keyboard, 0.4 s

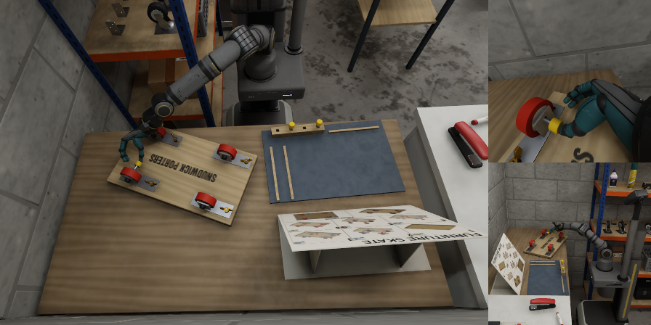R -424 822 426, -12 62 -77, -96 13 25, 35, tips 1 13 103, 20 60 105, 5 61 105. Base. Camera 890, -5 90 44, 100 5 0

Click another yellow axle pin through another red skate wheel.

> a1 f1 s4 x18 thumb 8 4 -1
